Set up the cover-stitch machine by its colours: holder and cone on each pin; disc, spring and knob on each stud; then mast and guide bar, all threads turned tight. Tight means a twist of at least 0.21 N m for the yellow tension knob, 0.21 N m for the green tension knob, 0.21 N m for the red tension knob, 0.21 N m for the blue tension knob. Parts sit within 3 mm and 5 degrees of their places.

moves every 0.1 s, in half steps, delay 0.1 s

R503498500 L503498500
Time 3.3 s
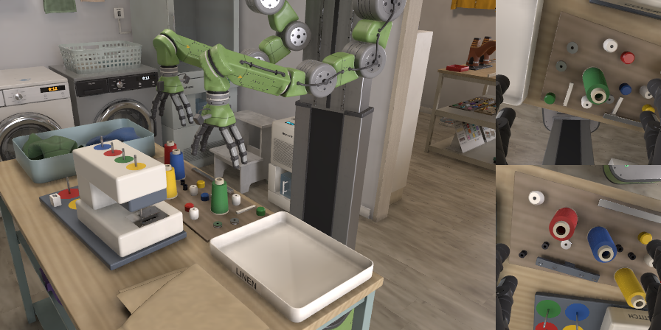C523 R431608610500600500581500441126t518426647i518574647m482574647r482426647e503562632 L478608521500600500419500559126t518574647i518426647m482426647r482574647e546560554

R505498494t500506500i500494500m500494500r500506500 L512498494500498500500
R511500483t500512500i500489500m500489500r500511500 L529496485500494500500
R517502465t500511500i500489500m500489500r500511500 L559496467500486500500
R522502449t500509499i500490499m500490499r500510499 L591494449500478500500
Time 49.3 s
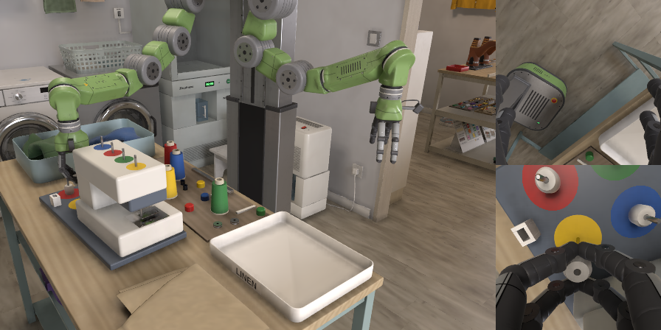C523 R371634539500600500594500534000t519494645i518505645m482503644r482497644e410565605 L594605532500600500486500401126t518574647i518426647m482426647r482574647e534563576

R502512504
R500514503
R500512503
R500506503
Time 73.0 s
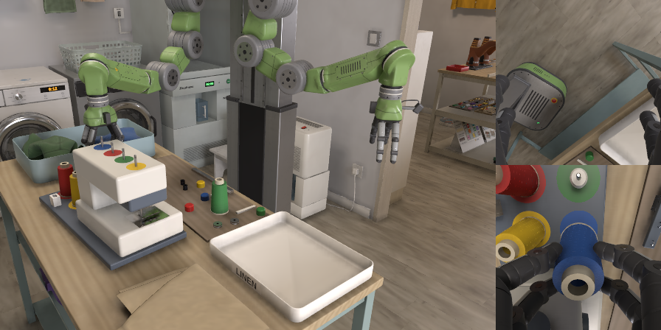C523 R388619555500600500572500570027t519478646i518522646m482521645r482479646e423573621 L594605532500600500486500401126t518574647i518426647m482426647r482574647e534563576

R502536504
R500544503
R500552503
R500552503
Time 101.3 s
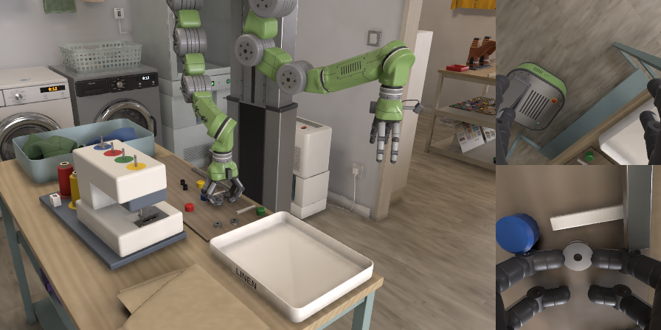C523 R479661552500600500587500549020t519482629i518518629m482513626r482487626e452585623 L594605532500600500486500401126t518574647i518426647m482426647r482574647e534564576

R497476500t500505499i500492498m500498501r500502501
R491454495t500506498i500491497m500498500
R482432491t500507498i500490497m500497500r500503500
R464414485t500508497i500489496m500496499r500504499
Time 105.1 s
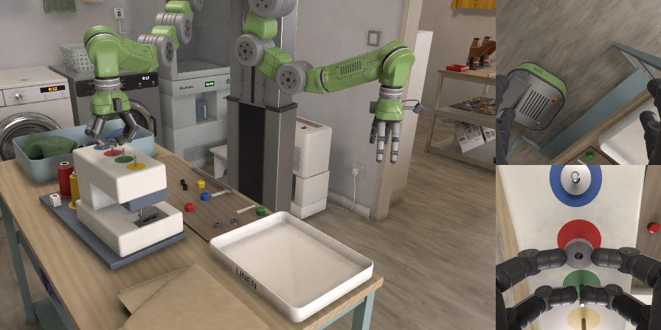C523 R412597508500600500575500566019t519483631i518518631m482509627r482491627e426546583 L594605532500600500486500401126t518574647i518426647m482426647r482574647e534564576

hold
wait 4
R499514504
R499530504i501489495
R499530504
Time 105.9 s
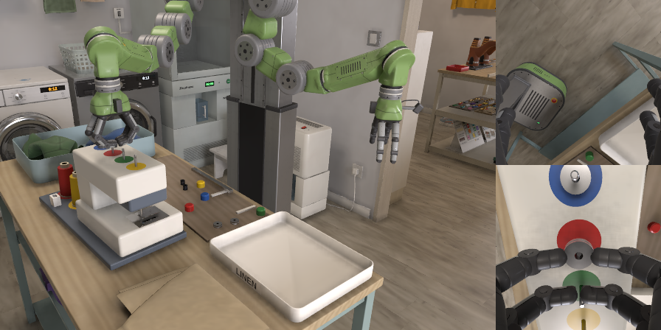C523 R412599508500600500575500566019t519483631i518518631m482509627r482491627e426548583 L594605532500600500486500401126t518574647i518426647m482426647r482574647e534564576

R500522503
R500512503
hold
hold
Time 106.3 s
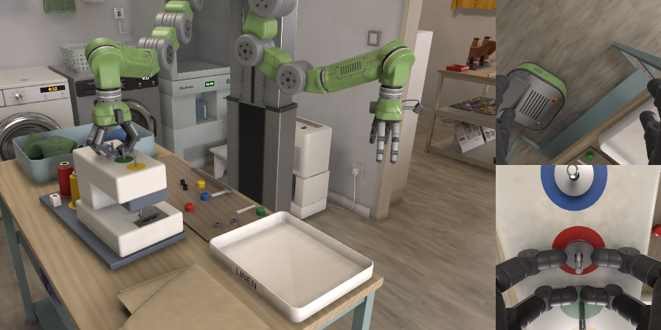C523 R412603508500600500575500566019t519483630i518518631m482509627r482491627e427548583 L594605532500600500486500401126t518574647i518426647m482426647r482574647e534564576

Rt500505498i501491496
R499496504t500502499i500497499
R499494504t500499500i500501500
Rt500499500i500501500m500502500r500498500
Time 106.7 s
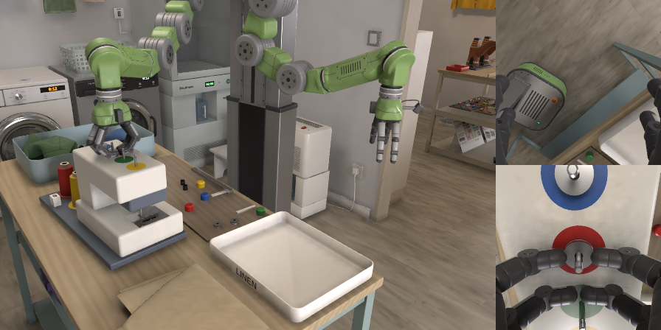C523 R412603508500600500575500566020t519483631i518519631m482509627r482491627e427549583 L594605532500600500486500401126t518574647i518426647m482426647r482574647e534564576

R500494503t500498500i500502500m500503500r500497500
R500492503t500498499m500503500r500497500
R500478503t500495500i500505500m500508501r500492501
R501462506t500493500i500508500m500513503r500488503
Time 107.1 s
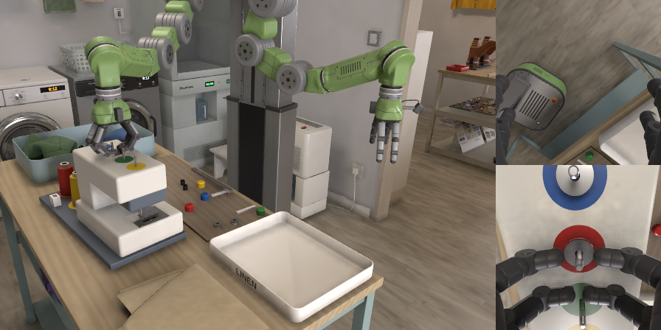C523 R412602508500600500575500566025t519480630i518521631m482512627r482488627e426548583 L594605532500600500486500401126t518574647i518426647m482426647r482574647e534564576

R507448513500502500500i500505500m500512503r500488503
R519444525500506500500i500501499m500508502
R536460545500514500500m500504501r500496501
R552486566501522498500i500499500r500498501
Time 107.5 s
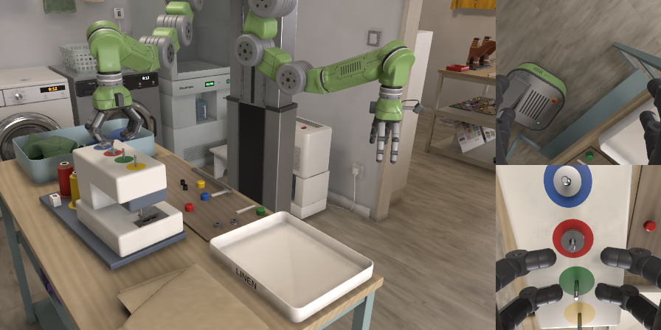C523 R414591511500600499577501564037t519474631i518526631m482524630r482476630e429550586 L594605532500600500486500401126t518574647i518426647m482426647r482574647e534564576

R566520584503536500500
R576546592503548500500
R579564587503552500500
R581578578503554500500
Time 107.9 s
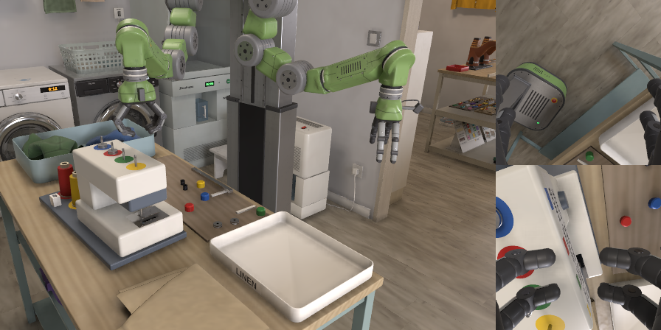C523 R429597528500600499592501539036t519474631i518526631m482525630r482475631e437565603 L594605532500600500486500401126t518574647i518426647m482426647r482574647e534564576

R580590563501556498500
R579598549501556498500
R577604535501554498500
R573608527501548498500
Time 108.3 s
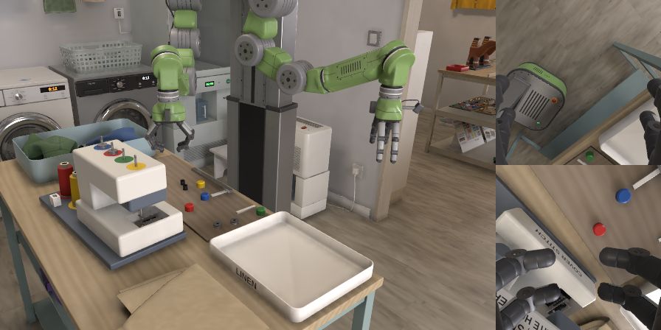C523 R446617541499600500600501498036t519474631i518526631m482525630r482475631e444581615 L594605532500600500486500401126t518574647i518426647m482426647r482574647e534564576

R564606522500536497500
R551598519498524499500
R532576515498514499500
R517552508
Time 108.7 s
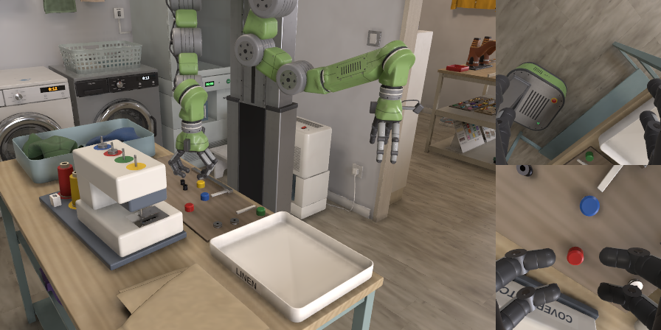C523 R459639545499600500597501474036t519474631i518526631m482525630r482475631e447585621 L594605532500600500486500401126t518574647i518426647m482426647r482574647e534564576

R505526504
hold
hold
hold
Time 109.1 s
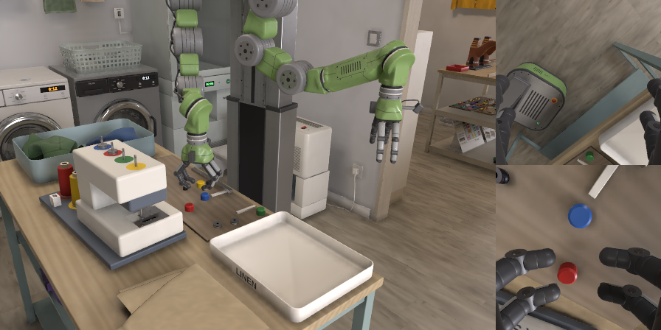C523 R460644545500600500596500473036t519474631i518526631m482525630r482475631e447585621 L594605532500600500486500401126t518574647i518426647m482426647r482574647e534564576

hold
hold
R499500502
R497500500
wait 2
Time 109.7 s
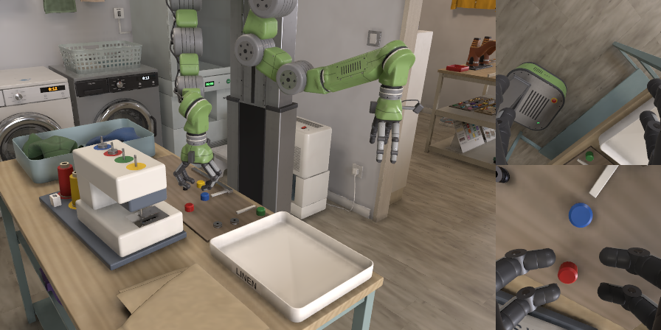C523 R460644545500600500596500473036t519474631i518526631m482525630r482475631e447585621 L594605532500600500486500401126t518574647i518426647m482426647r482574647e534564576

Re501486496
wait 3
B500504496
B499511490
B497520483
B496527476
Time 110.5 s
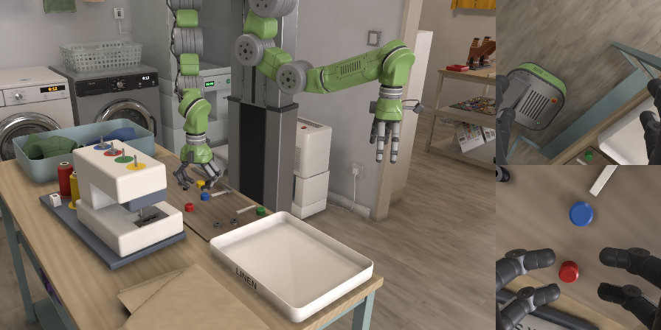C523 R460644545500600500596499472036t519474631i518526631m482525630r482475631e448585621 L593604530500600500485500401126t518574647i518426647m482426647r482574647e535564574

B496534470
B496540465
B495545460
R500500500 B494549456
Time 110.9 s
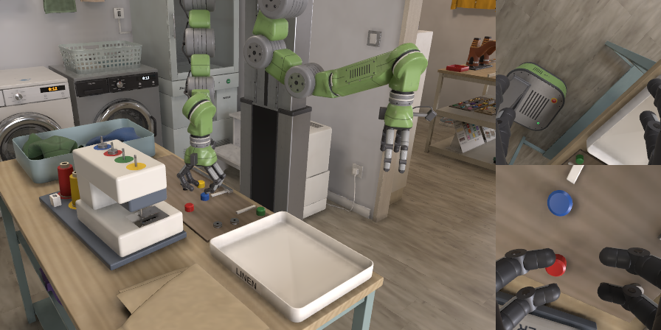C523 R465644538500600500592500462036t519474631i518526631m482525630r482475631e462585614 L596605509500600500474500403126t518574647i518426647m482426647r482574647e543564557

B494552453
B495555452
B495556451
B495555451
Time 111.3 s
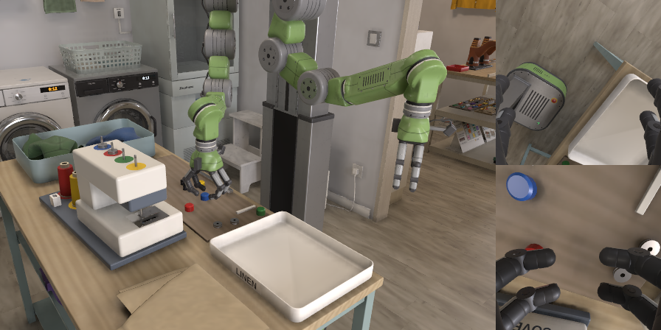C523 R470644529500600500586500449036t519474631i518526631m482525630r482475631e478585604 L595605482500600500461500408126t518574647i518426647m482426647r482574647e550564536

B495553452
B495551454
B495547458
B495542463
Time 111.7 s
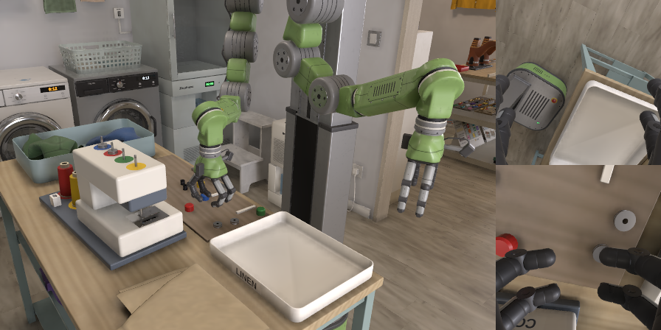C523 R473644519500600500578500437036t519474631i518526631m482525630r482475631e492585593 L590605454500600501448500415126t518574647i518426647m482426647r482574647e553564516

B495536468
B496530473
B497523479
B498515486
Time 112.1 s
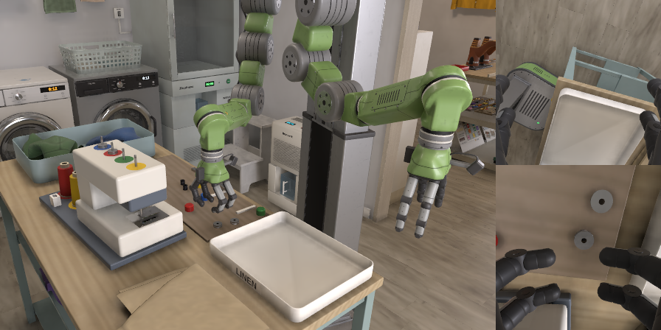C523 R474644512500600500572500430036t519474631i518526631m482525630r482475631e499585585 L585605437500600500440500420126t518574647i518426647m482426647r482574647e553564503

B499507494
hold
hold
hold
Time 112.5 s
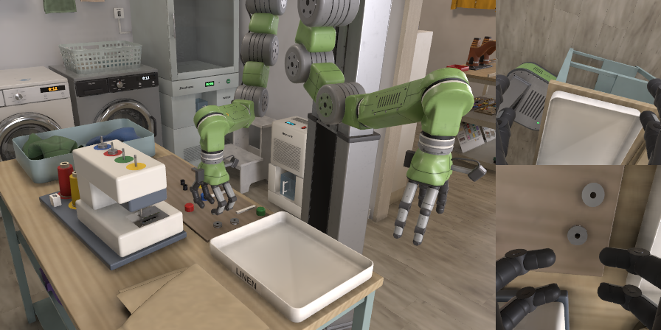C523 R474644511500600500570500429036t519474631i518526631m482525630r482475631e500585584 L584605434500600500439500421126t518574647i518426647m482426647r482574647e554564502

hold
hold
R502500478
R498500463
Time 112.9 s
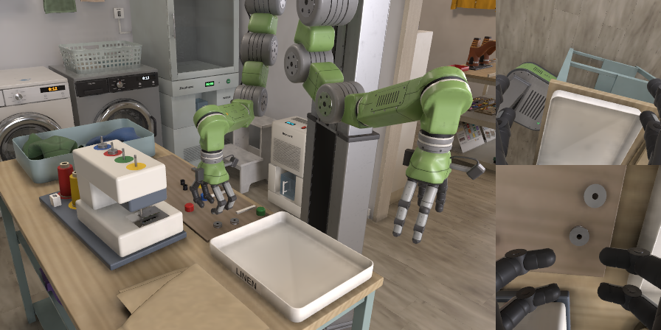C523 R474644511500600500570500429036t519474631i518526631m482525630r482475631e500584582 L584605434500600500439500421126t518574647i518426647m482426647r482574647e554564501

R492488471
R491480493
R496492515
R505514529500500500500
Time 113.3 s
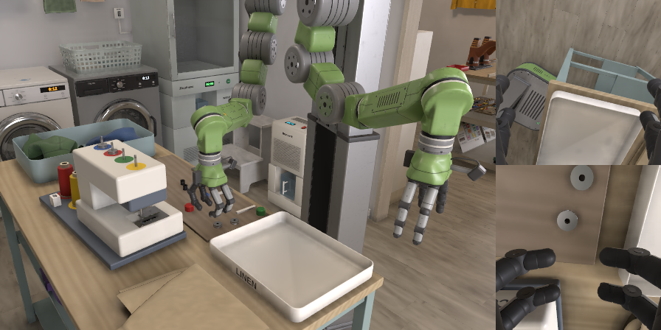C523 R473642506500600500570500429036t519474631i518526631m482525630r482475631e499583580 L584605433500600500439500421126t518574647i518426647m482426647r482574647e554564501

R509532527
R509540517
R507526508
R502508504
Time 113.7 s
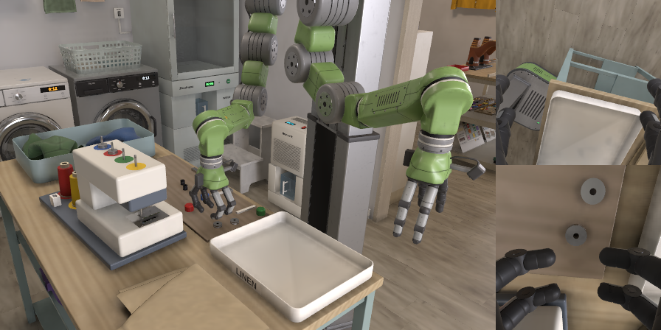C523 R474649510500600500570500429036t519474631i518526631m482525630r482475631e500584583 L584605434500600500439500421126t518574647i518426647m482426647r482574647e554564501

hold
hold
R499514504
R499530504
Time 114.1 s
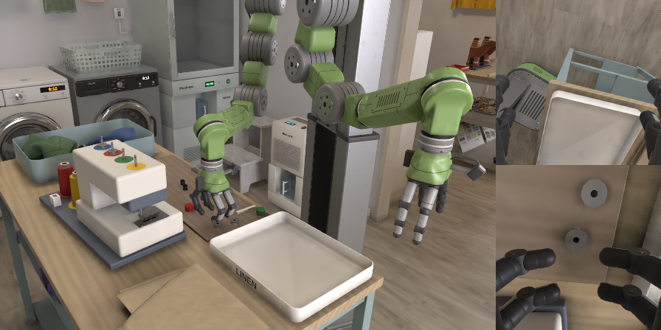C523 R474649510500600500570500429036t519474631i518526631m482525630r482475631e500584583 L584605434500600500439500421126t518574647i518426647m482426647r482574647e554564501

R499538504
R500540503
R500534503
R500522503
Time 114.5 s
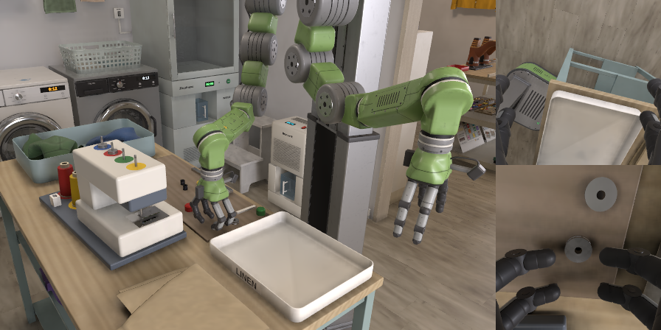C523 R474659511500600500570500429036t519474631i518526631m482525630r482475631e500584582 L584605434500600500439500421126t518574647i518426647m482426647r482574647e554564501

R502510501
hold
R500502503
Ri500501500r500499500
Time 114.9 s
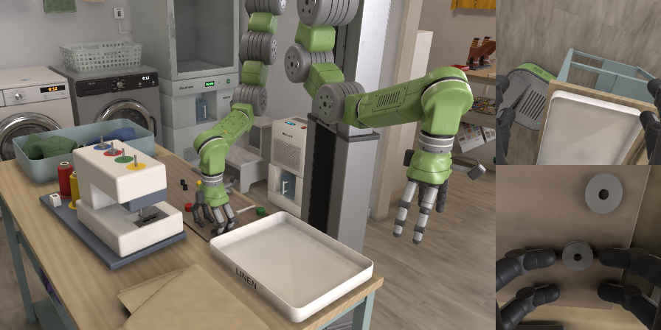C523 R474660511500600500570500429036t519474630i518525630m482525630r482474630e499584582 L584605434500600500439500421126t518574647i518426647m482426647r482574647e554564501

Rt500504500i500498500m500498500r500502500
Rt500509500i500492500m500492500r500508500
Rt500504500i500497500m500497500r500503500
Rt500502499i500495498m500495498r500505498
Rt500504498i500492496m500492496r500508496
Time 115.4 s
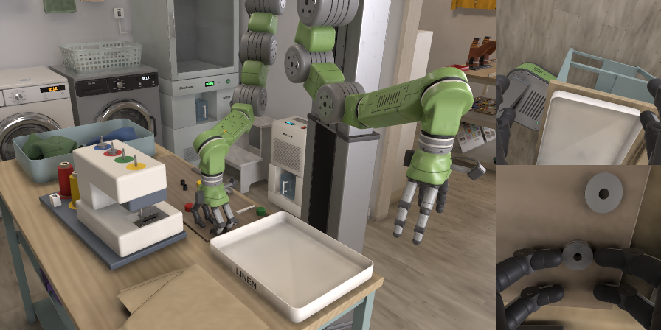C523 R474660511500600500570500429025t519480630i518521630m482521630r482479630e499584582 L584605434500600500439500421126t518574647i518426647m482426647r482574647e554564501

Rt500506497i500489495m500489495r500511495
R500496503
R502484501t500507498i500490497m500494499r500506499
R500466503t500508498m500496500r500504500
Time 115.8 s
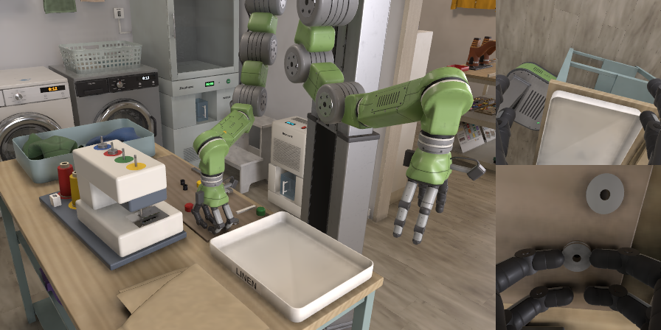C523 R474660511500600500570500429020t519482629i518517628m482510625r482489625e500584583 L584605434500600500439500421126t518574647i518426647m482426647r482574647e554564501

R496438505500494500500t500509497i500488496m500496500r500504500
R491412505500484500500t500510497i500487495m500496500r500504500
R481390508500466500500t500510496i500486494
R470378512501448498500
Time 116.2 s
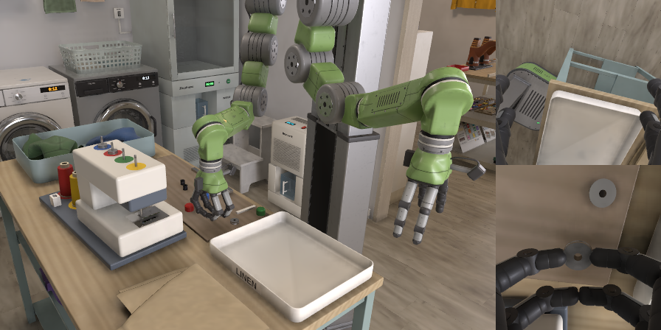C523 R472645511500600499576500435019t519483631i518518630m482507626r482493626e499585584 L584605434500600500439500421126t518574647i518426647m482426647r482574647e554564501

R462374516503434500500t500508496i500487494m500499500r500501500
R455376516502428501500t499506497i500489495m500501501r500498501
R448390508502430501500t499505497i500491496m500503501r500497501
R443404501503436500500t500504498i500493497m500504502r500496502
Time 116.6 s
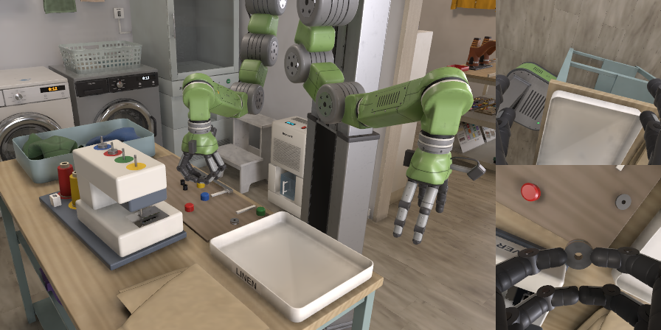C523 R463618514500600499598500479019t518483631i518518631m482507627r482492627e494579580 L584605434500600500439500421126t518574647i518426647m482426647r482574647e554564501

R433410491503436500500t500504498m500504502r500496502
R418412479500430500500
R405424466500428500500t500505497i500492497m500500499r500500499
R397438453500430500500t500506497i500490496m500498499r500503499
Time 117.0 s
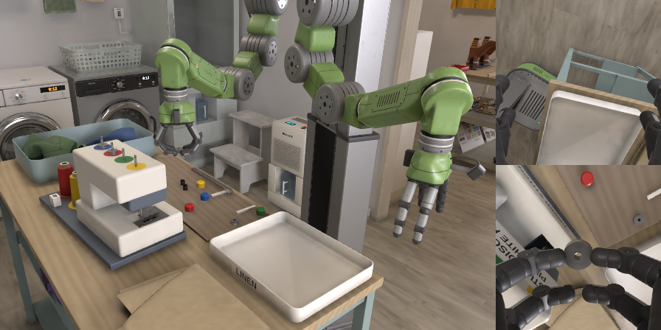C523 R447599510500600500596500529019t518483631i518518631m482511629r482488629e482562570 L584605434500600500439500421126t518574647i518426647m482426647r482574647e554564501

R398454449499442502500t500507496i500489495m500497498r500504498
R407470450499462502500t500508496i500487494m500496498r500504498
R430488463499480502500
R459506478498490503500i500488494
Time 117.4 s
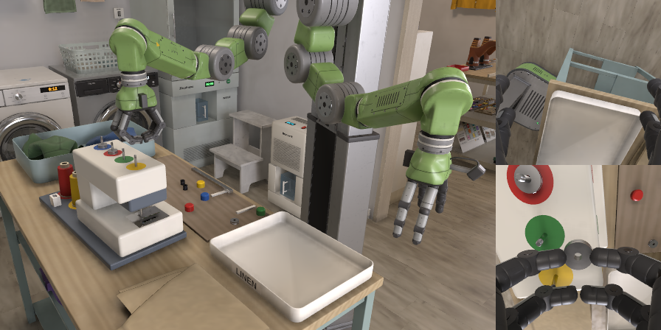C523 R428591500501600501580498560019t518483631i518518631m482508627r482492627e471549560 L583605433500600500439500421126t518574647i518426647m482426647r482574647e554564501

R483514492i500489495
R498510499t500507496m500501500r500499500
R502502501t500506497i500490496m500502501r500498501
Ri500491496
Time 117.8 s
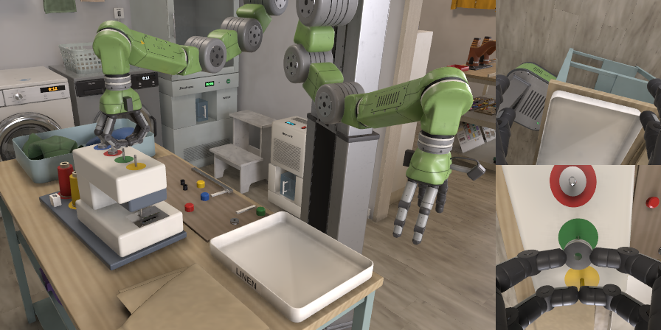C523 R422593497500600501577499564019t518483631i518518631m482508626r482492626e467545557 L584605434500600500439500421126t518574647i518426647m482426647r482574647e554564501

Rt500505497m500502501r500498501
R503504502i500492496m500502501r500498501
R502512504
R502516504t500506497i500490496m500499500r500501500
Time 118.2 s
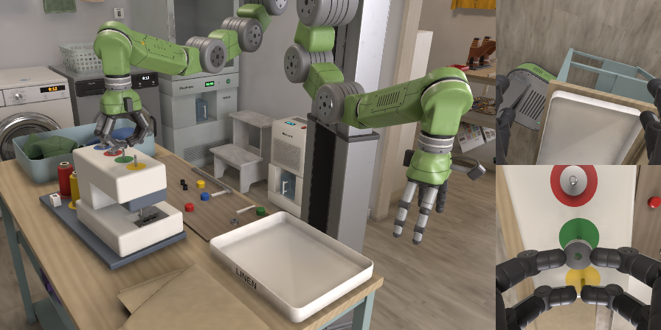C523 R422594497500600500577500564019t518483631i518518631m482510628r482490627e467546558 L584605434500600500439500421126t518574647i518426647m482426647r482574647e554564501

R502514504t500507497i500489495m500497499r500503499
R503510502t500508496i500488494m500497498
Rm500498499
Rt500507496i499489495m500501500
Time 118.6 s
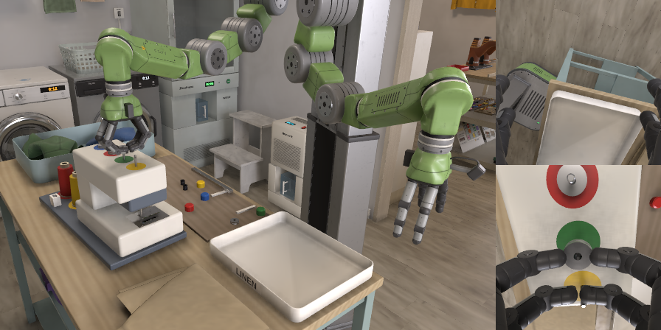C523 R422597497500600500577500564019t518483631i518518631m482508627r482492627e468546558 L584605434500600500439500421126t518574647i518426647m482426647r482574647e554564501

Rt500506497i499490495r500499500
Ri499491496m500502501r500498501
Ri499491496
Ri499491496
R502498504i499491496
Ri499491496
hold
R502496504
Ri499490496
R502500504i499490495
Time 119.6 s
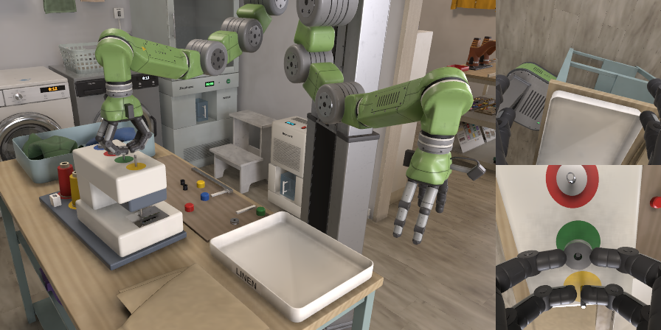C523 R422597497500600500577500564019t518483631i518518631m482509627r482490628e468547558 L584605434500600500439500421126t518574647i518426647m482426647r482574647e554564501

R502514504
R502528504i499490495
R502530501i499490495
R502524501i499490495m500499500r500501499
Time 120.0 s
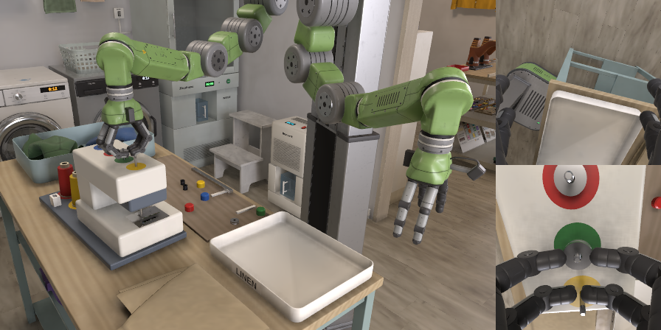C523 R422601497500600500577499564019t518483631i518518631m482509627r482490628e468548558 L584605434500600500439500421126t518574647i518426647m482426647r482574647e554564501

R502512504i499490495
Ri499490495
Ri498489495
Rt501507497i498489495
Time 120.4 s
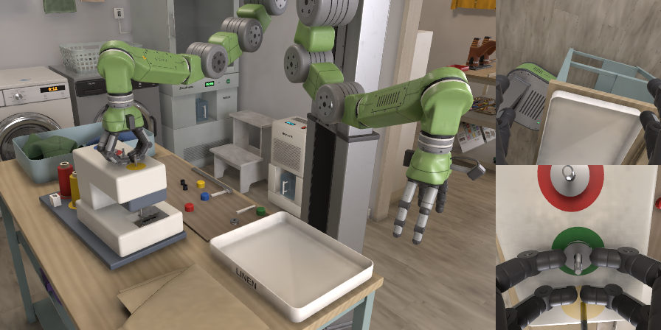C523 R422604497500600500577500564019t518483631i518518631m482508627r482491627e468549558 L584605434500600500439500421126t518574647i518426647m482426647r482574647e554564501

Rt500505498i499492496
Rt500502499i500497499
R502496504t500499500i500501500m500501500r500499500
Rt500499500i500501500m500502500r500498500
